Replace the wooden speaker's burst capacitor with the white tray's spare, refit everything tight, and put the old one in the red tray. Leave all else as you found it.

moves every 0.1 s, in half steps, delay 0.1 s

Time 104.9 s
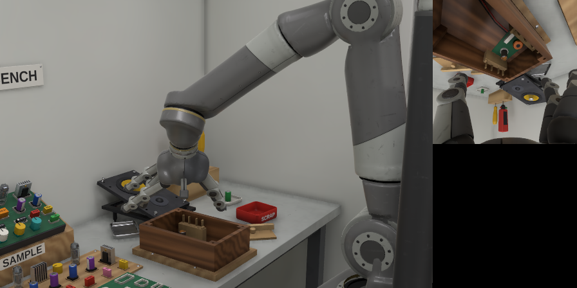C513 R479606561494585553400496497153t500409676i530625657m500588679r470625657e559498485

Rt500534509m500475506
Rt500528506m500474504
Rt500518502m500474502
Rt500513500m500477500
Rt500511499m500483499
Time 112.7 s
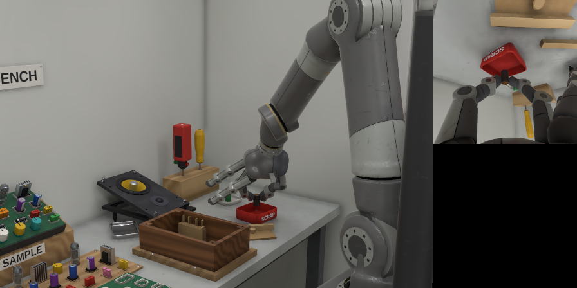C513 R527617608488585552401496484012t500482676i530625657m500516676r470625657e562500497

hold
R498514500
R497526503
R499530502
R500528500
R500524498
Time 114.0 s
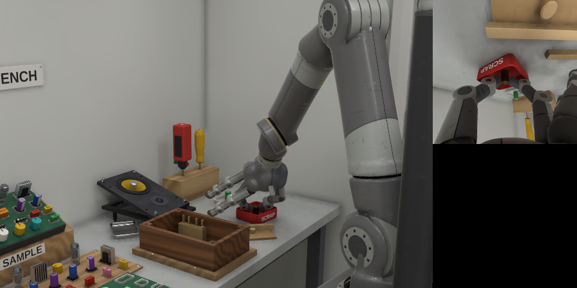C513 R526625609488585552401496484012t500482676i530625657m500516676r470625657e558501503

Rt500479498m500510497
Rt500484499m500513500
Rt500499500m500503502
Rt500508501m500498503
Rt500510501m500495503
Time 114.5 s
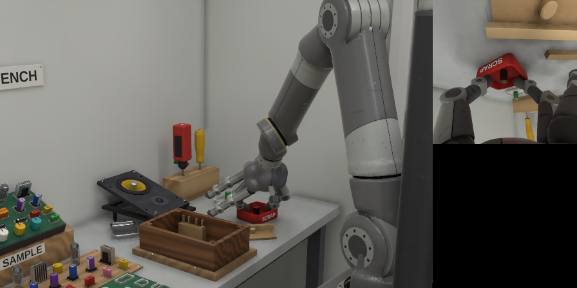C513 R526625609488585552401496484041t500464675i530625657m500528675r470625657e558501503

hold
Rm500497501
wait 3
Rt500503500
Rt500507498i500498502m500490497r500497502
Rt500503500i500500501m500500501r500500501
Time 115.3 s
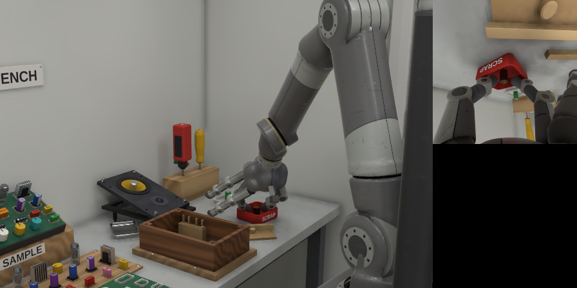C513 R526625609488585552401496484026t500473676i530625657m500522678r470625657e558501503

Rt500508498i500497502m500487496r500498502
R500496500t500499501i500501499m500504502r500502499
R500478500m500504501
R498456500t500497501m500507502
R496450507500498500500i500505496
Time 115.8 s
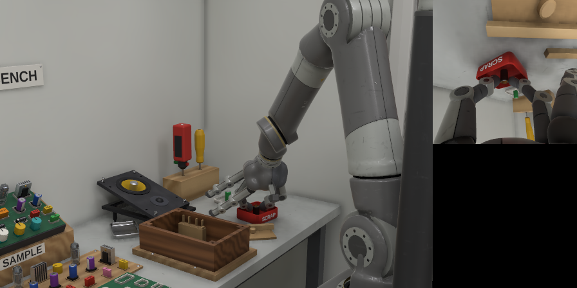C513 R526622609488585552401496484020t500477675i530622660m500520678r470625657e560500500

R488456519500494500500m500501500
R475476549498486500500i500502498
R462496575498478500500
R453506589500472500500
R452504592502470500500
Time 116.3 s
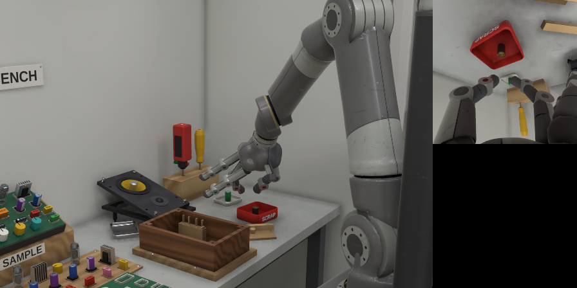C513 R520615621482585549404496472023t500476676i530625657m500522678r470625657e559503511

R453502587500472502500
R457504580500476502500
R472504554502484501500
R486500526502492501500
R496498509
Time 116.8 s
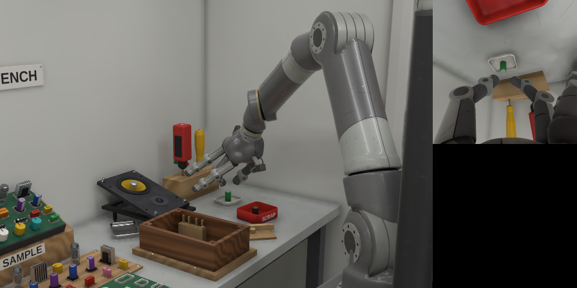C513 R509616640472585544412496452023t500476676i530625657m500522678r470625657e559511528

R497500505
R499502502500498500500
hold
hold
hold
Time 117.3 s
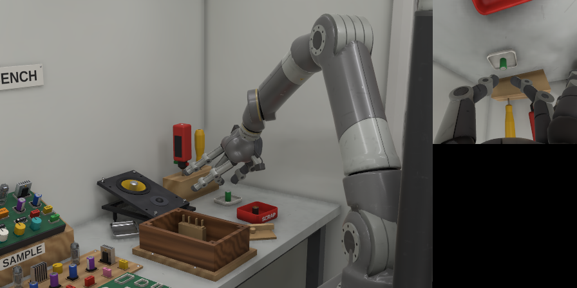C513 R509615641471585544413495451023t500476676i530625657m500522678r470625657e559512528

hold
R500516502
R501532506
R501538506
R500534502
R500526498502500500500
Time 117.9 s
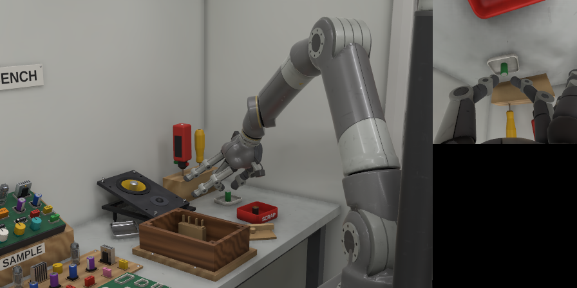C513 R509622642471585544413495451023t500476676i530625657m500522678r470625657e559514532

R500518500
R500508500
hold
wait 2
Rt500505500m500495500
hold
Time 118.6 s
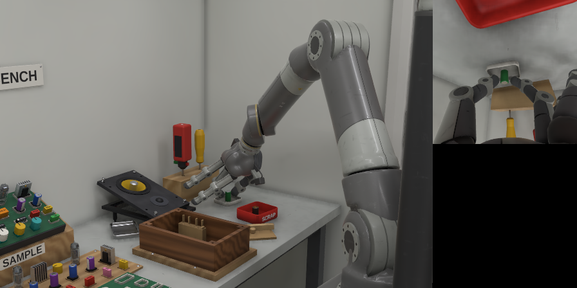C513 R509625642471585545413496451023t500476676i530625657m500522678r470625657e559515533

hold
Rt500503499m500494498
Rt500516493i500495504m500475488r500497503
Rt500528486i500493506m500458476r500493506
Rt500531484i500493506m500457473r500491507
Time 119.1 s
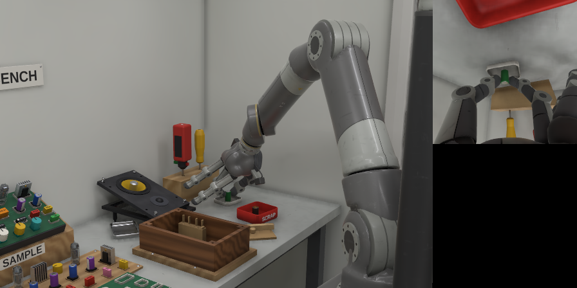C513 R509625642471585545413496451012t500481675i530622659m500516677r470624658e559515533

Ri500492506r500492506
Ri500492506r500492506
Rt500529485i500492506m500458474r500492505
Ri500492505m500458475r500492505
Ri500514488r500514488
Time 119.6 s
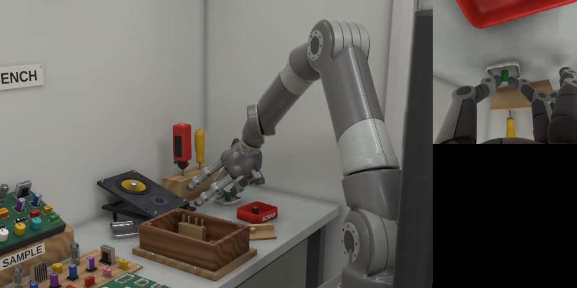C513 R509625642471585545413496451011t500482675i530611668m500515677r470610668e559515533

Rr500517487
hold
hold
Rr500502498
hold
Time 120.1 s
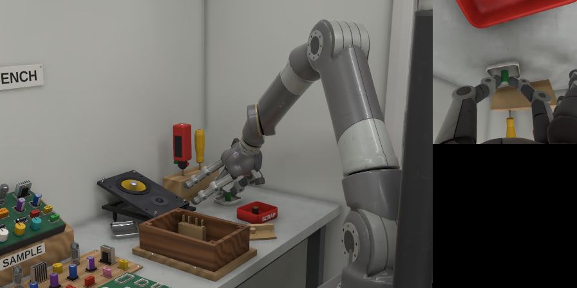C513 R509625642471585545413496451011t500482675i530626655m500515677r470626656e559515533

hold
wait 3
R500476498
R499450494500502500500
R489434472500506500500
R479436445500508500500
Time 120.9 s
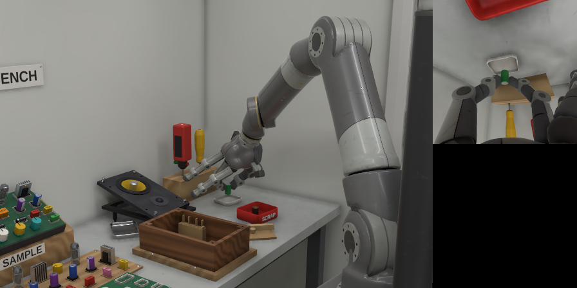C513 R508616640472585545412496453011t500482675i530626655m500515677r470626655e558511527

R470454419500512500500
R465478404500516500500
R462492400500518498500
R462492400500518498500
R464490402498518500500
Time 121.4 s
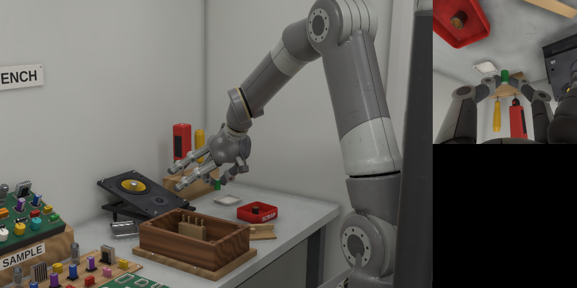C513 R499609615478584549406496466011t500482675i530626655m500515677r470626655e554502505

R464490402498516500500
R462492400498516499500
R461492398500518498500
R461490398500520498500
R461490396498518499500
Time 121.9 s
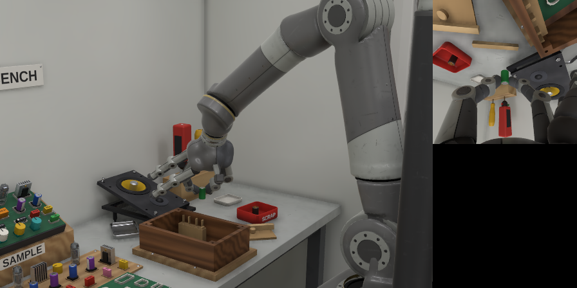C513 R488606587487584552402496482011t500482675i530626655m500515677r470626655e558499490

R461492396498518500500
R461492398500518500500
R467496413500516498500
R474506434498512499500
R485526462
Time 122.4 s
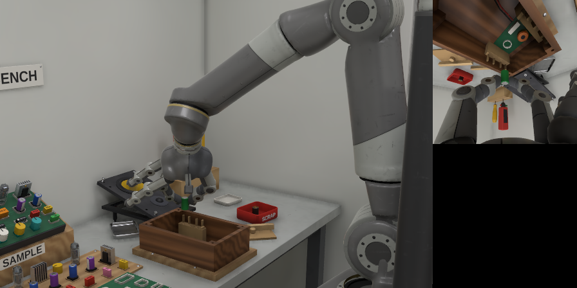C513 R479605563495584553400496497011t500482675i530626655m500515677r470626655e559498485

R494546485
R500556498
R500556502500500500500
R502544500
R500526500
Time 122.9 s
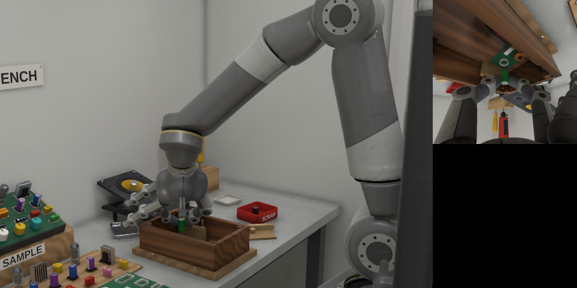C513 R479618561496585553400496497011t500482675i530626655m500515677r470626655e551500488

R500512500
hold
R500502500
hold
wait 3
R502506500
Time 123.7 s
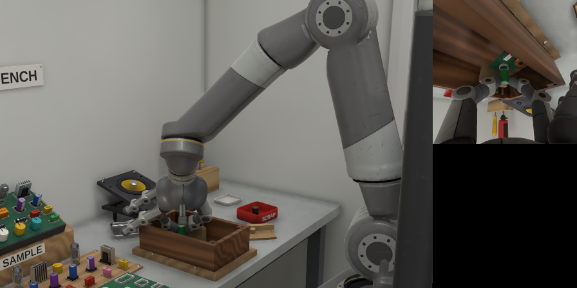C513 R479620561495585553400496497011t500482675i530626655m500515677r470626655e550500488

R504510499502500500500
R504510499
R500508500
R500508500
R500508500
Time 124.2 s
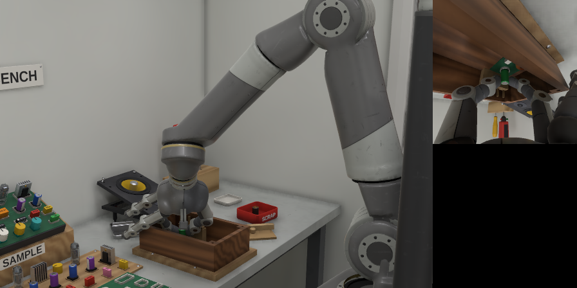C513 R479623561496584554400496497011t500482675i530626655m500515677r470626655e549500489

R500506500
R500506500
hold
hold
hold
